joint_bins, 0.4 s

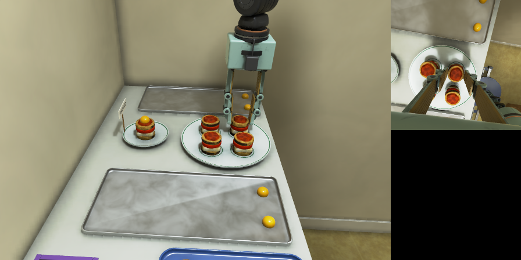R joints 43 35 121 0 24 45, 499 -435 71, 0 0 -100, -100 -3 0, 55. Torso joints 150. Camera 621 340 521, 2 -83 -55, -100 -4 3

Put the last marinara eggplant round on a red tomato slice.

128 129 128 128 128 128 103 128
